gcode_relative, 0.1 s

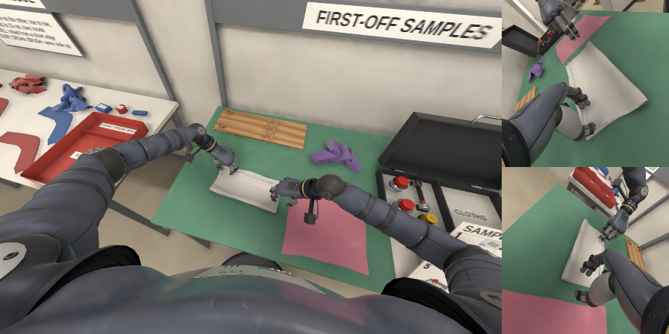R 376 -89 923, 0 0 -100, 38 92 0, 36, tips 15 22 125, 24 72 126, 6 72 125, -10 41 66, -21 39 60. L 522 161 872, 0 -1 -100, 24 97 -1, 35, tips 15 -21 124, 24 -72 125, 6 -72 125, -10 -40 66, -21 -39 59. Base. Head 6 57. Camera 120 7 1546, 54 5 -84, 10 -100 0

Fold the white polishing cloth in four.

T1 G91 G1 X-0.5 Y1.3 Z-1.5 A0.0 B0.0 C0.7 S35.3
T2 G91 G1 X-3.1 Y-10.3 Z-0.6 A0.0 B0.0 C0.0 S35.7
